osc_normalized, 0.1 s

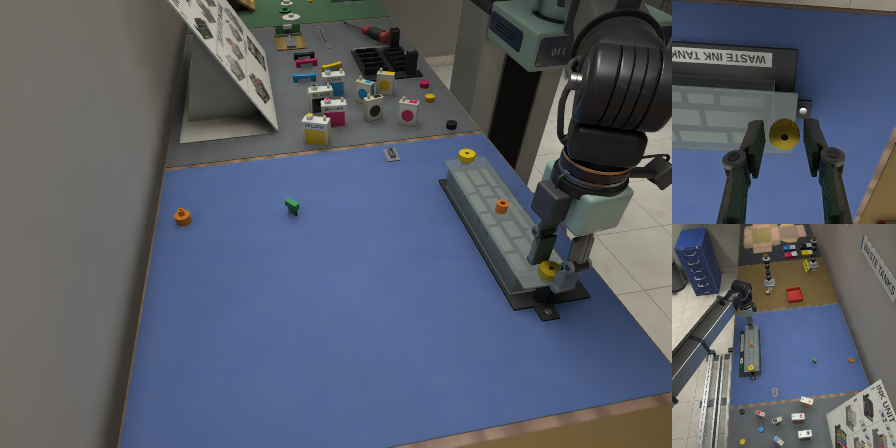R 758 -422 64, 0 0 -100, 99 10 0, 35. Base. Camera 1093 -734 480, -74 11 -66, 17 98 -2

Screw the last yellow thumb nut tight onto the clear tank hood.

[0.000, 0.000, 0.000, 0.000, 0.000, 0.216, 0.51, 0.000, 0.000, 0.000]
